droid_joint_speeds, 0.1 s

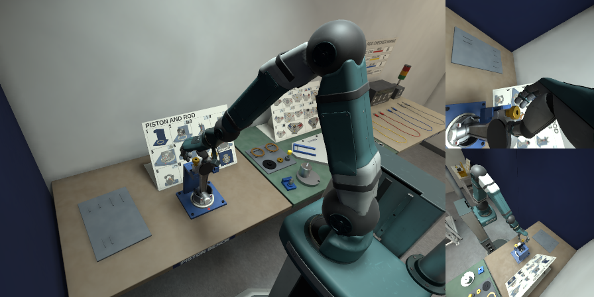R joints 75 20 128 -10 -31, 188 -480 251, -26 -22 -94, 64 -77 0, 40, tips 15 19 124, 24 75 125, 6 74 125. Torso joints 796. Base. Camera 532 138 856, -47 -64 -61, -84 53 10

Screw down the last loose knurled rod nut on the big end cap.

[0.01, 0.01, 0.00, -0.01, -0.01, 0.58, 0.000, 0.000, 0.000, 0.000, 0.000, 0.000, 0.000, 0.000, 0.000, 0.000, 0.000, 0.000, 0.00]
